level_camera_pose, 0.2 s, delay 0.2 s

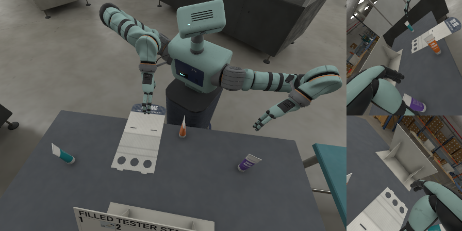R -77 491 421, 0 100 0, -11 0 -99, 81, tips 13 -31 89, 18 110 90, 3 111 91. L 363 492 323, 0 100 0, 88 0 47, 81, tips 13 10 103, 18 -89 104, 3 -90 105. Base. Camera 735, 2 82 57, 100 -3 0
R481623355500600500489500401081t500500500i500500500m500500500 L591623331500600500588500547081t500500500i500500500m500500500 B500500500

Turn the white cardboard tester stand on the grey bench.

R480623355500600500489500401081m500499501 L590623331500600500588500547081 B479575488
